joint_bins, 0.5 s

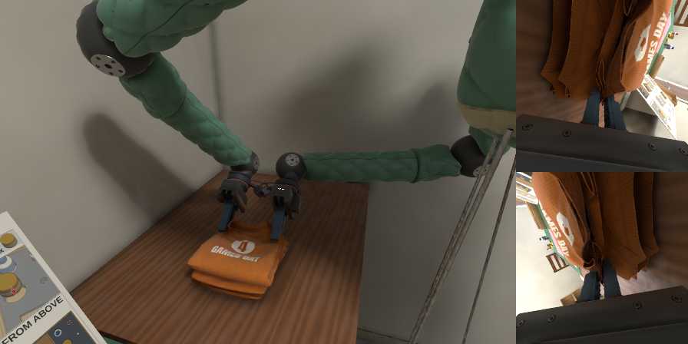R joints 17 20 -51 96 78 -76 12, 504 116 58, -42 69 -59, 30 -50 -81, 7. L joints 74 18 -126 82 88 -101 -79, 628 189 59, -41 70 -59, -31 50 81, 9. Torso joints 942. Base. Camera 26 562 501, 71 -59 -38, -65 -76 -4

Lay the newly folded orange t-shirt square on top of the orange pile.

128 128 128 129 128 128 129 9 128 128 128 128 128 128 128 18 128 128 128 128
